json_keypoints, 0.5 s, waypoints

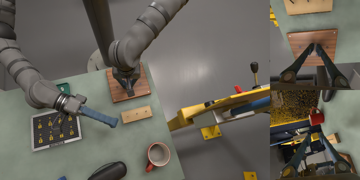R 753 -48 121, 56 79 -26, -15 -22 -96, 30. L 594 47 33, 0 0 -100, -25 -97 0, 8. Camera 842 2 670, -32 10 -94, 26 96 2
{"right": {"points": [686.0, -142.4, 152.4, 756.5, -42.4, 144.8, 748.9, -53.2, 96.5]}, "left": {"points": [593.6, 47.0, 152.9, 590.1, 33.5, 32.9, 597.2, 60.6, 32.9]}}

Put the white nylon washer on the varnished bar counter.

{"right": {"points": [686.1, -142.9, 152.5, 756.5, -42.8, 144.9, 748.9, -53.7, 96.7]}, "left": {"points": [594.1, 48.9, 164.9, 589.9, 32.6, 44.9, 598.5, 65.4, 44.9]}}
